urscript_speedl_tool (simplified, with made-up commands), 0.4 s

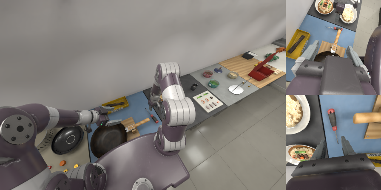R 93 735 427, 0 100 1, -84 1 -55, 50. L -172 548 266, 60 69 40, 57 -2 -82, 94. Base. Camera 893, 0 79 61, 100 0 0

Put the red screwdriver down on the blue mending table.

halt
